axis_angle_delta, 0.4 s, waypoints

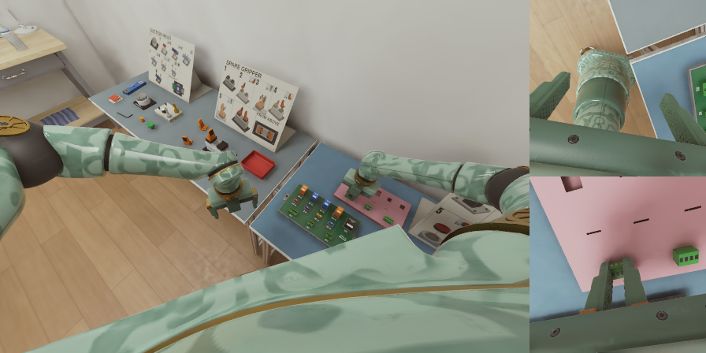R 330 -457 27, 0 0 -100, -84 -54 0, 14. L 347 -8 157, 0 0 -100, 0 -100 0, 110. Base. Camera 85 -21 701, 54 -17 -83, -30 -96 0

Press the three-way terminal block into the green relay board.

right position: -0.1 0.3 2.1; rotation: 0.00 0.00 1.00 3.8; gripper: 0.0
left position: 0.0 0.0 0.0
